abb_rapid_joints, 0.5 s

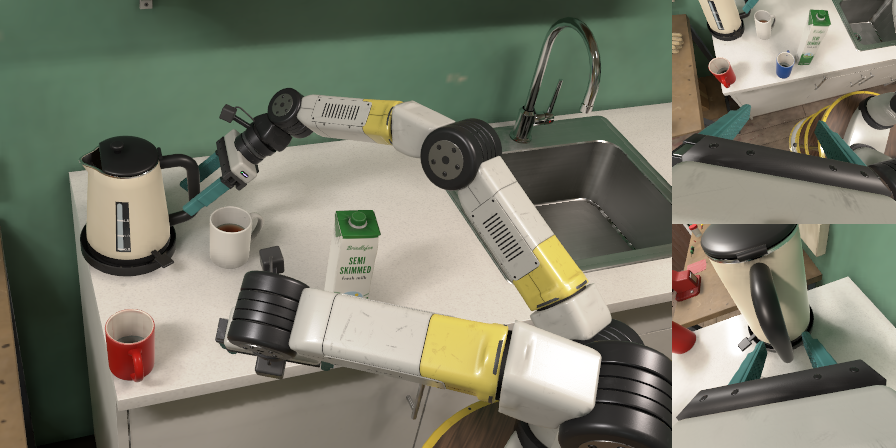R joints 18 51 6 58 33 46 105, 878 -241 1019, 57 44 -70, 61 -79 0, 61. L joints -47 -10 -58 101 16 79 94, 466 199 1248, 17 -53 -83, -95 -31 0, 110. Camera 151 921 2140, 26 -72 -65, -90 -43 11
T_ROB_R: MoveAbsJ [18.2,51.3,5.7,57.7,33.4,45.6,105.4], vmax, fine, tool0;
T_ROB_R: g_MoveTo 60.9;
T_ROB_L: MoveAbsJ [-47.4,-10.0,-58.1,100.6,16.3,79.0,93.8], vmax, fine, tool0;
T_ROB_L: g_MoveTo 110.0;

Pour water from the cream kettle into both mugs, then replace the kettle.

T_ROB_R: MoveAbsJ [22.3,41.8,6.6,64.0,32.3,49.9,105.6], vmax, fine, tool0;
T_ROB_R: g_MoveTo 92.9;
T_ROB_L: MoveAbsJ [-47.5,-9.9,-58.1,100.6,16.4,79.0,93.8], vmax, fine, tool0;
